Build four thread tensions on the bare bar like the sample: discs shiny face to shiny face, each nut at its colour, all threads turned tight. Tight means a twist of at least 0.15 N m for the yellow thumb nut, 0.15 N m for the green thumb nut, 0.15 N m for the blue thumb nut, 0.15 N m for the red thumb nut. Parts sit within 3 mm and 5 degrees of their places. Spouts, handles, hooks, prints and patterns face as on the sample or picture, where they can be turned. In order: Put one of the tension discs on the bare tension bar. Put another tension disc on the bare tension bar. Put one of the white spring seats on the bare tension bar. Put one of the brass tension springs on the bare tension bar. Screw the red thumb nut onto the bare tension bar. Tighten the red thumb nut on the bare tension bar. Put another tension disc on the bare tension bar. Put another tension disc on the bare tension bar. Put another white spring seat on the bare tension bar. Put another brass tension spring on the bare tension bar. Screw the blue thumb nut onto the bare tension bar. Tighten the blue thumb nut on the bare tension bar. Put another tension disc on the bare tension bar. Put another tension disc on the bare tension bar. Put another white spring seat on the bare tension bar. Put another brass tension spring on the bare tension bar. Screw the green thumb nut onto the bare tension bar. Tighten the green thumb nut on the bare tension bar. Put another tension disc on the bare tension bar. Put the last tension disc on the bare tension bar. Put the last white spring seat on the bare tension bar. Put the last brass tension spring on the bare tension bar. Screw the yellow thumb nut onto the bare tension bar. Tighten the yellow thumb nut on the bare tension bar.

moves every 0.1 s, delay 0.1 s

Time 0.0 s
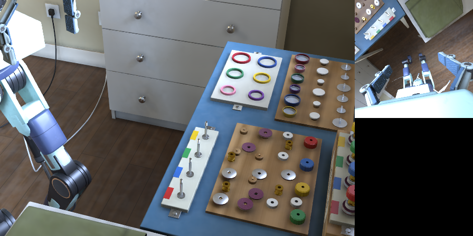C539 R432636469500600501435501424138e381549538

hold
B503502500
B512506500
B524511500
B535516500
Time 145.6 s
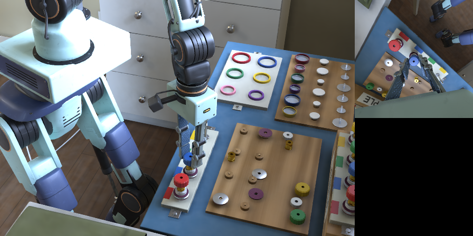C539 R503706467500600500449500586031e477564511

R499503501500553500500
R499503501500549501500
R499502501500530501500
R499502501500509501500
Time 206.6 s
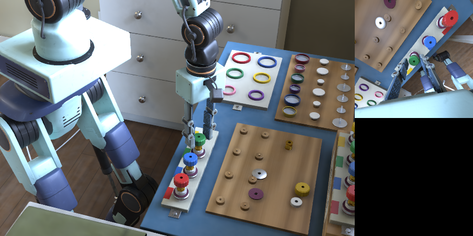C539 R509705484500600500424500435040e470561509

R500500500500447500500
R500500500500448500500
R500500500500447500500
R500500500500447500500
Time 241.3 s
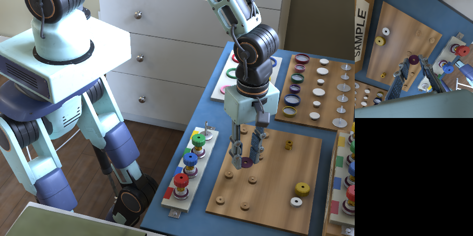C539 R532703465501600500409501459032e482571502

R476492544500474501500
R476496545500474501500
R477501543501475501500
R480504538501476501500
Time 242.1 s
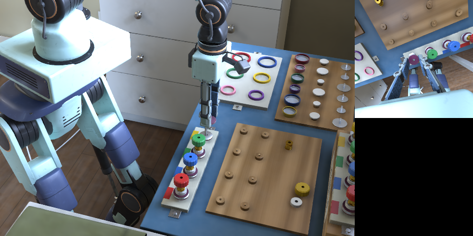C539 R515701499500600499460499408032e469559515

hold
hold
R501500500500500500500
R500500500
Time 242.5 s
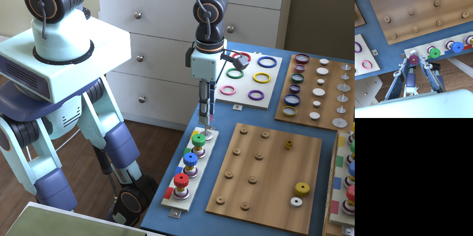C539 R514702501500600500466500406032e468558514

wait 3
R500501499
R500503499
R500504499
R500504499
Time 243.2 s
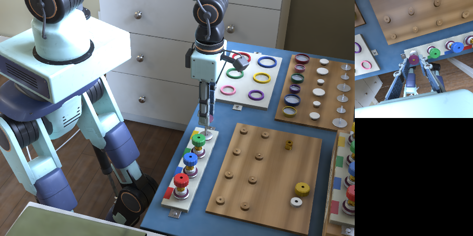C539 R514702500500600500467500406032e469559514

R500504500
R500505500
R500509500
R500514500
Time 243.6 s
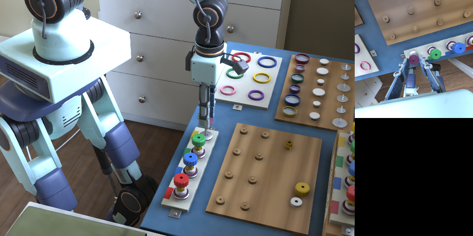C539 R514704500500600500466500406032e470559514

R500517500
R500518500
R500515500
R500511500
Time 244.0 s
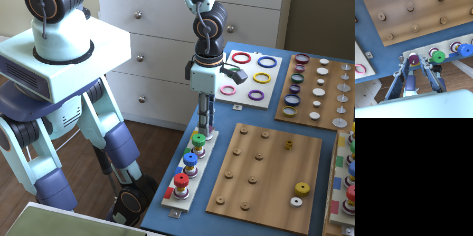C539 R514711500500600500467500406032e476563512

R500506500
hold
hold
hold
R500500500500500500510
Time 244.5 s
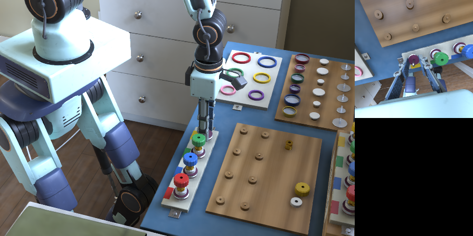C539 R514714500500600500467500406032e478565511

R500500500500500500509
hold
hold
hold
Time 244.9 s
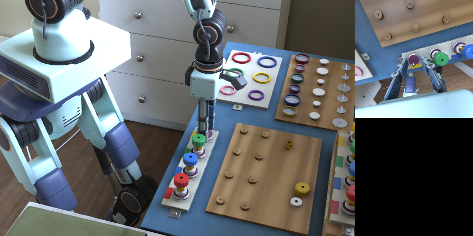C539 R514714500500600500467500406041e478565511

hold
R500495500
R501489500
R502480500
R503473497500500500493
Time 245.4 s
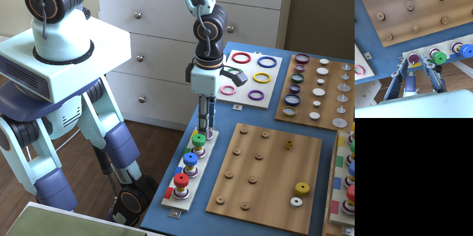C539 R515711500500600500467500406041e476564512

R511471488500498500500
R519476478500496500500
R527487469500494500500
R530497463500490501500
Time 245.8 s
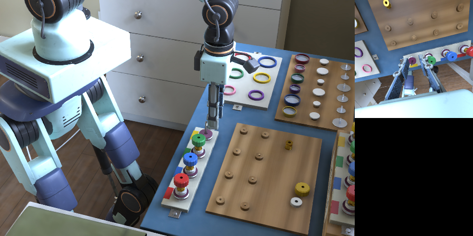C539 R521699493500600500470500404034e470560512

R532502462500488500500
R532503462500486499500
R532504461499485499500
R532506462499484500500
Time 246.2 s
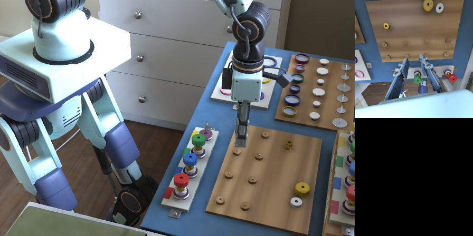C539 R534700476500600500490500401034e476567501

R532509463499484500500
R531511462499484499500
R531512463500484499500
R530512465500485499500
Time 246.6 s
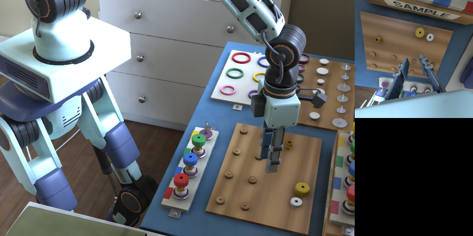C539 R548704459499600500515500401034e484579490

R527511469499486499500
R522509473499487499500
R515506481499489499500
R509504489499491499500
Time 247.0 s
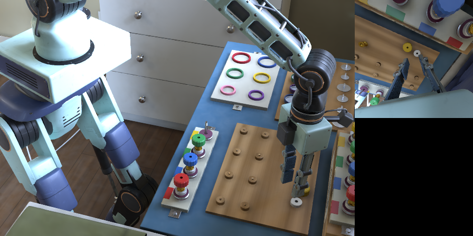C539 R558709446499600500535501406034e490594481

R505501496499494499500
R502500498
hold
hold
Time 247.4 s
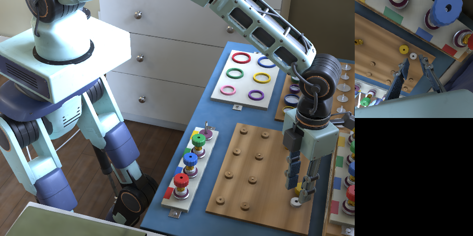C539 R560709444500600500542500409034e491598479

hold
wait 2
R502505501
R503510503
R502515502
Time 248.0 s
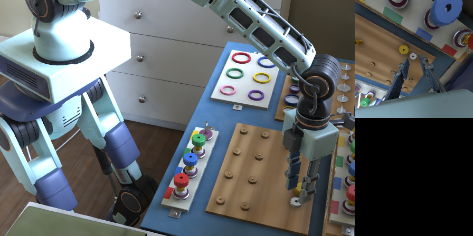C539 R560710444500600500542499409034e491598479

R500516500
R500513500
R500509500
R500504500
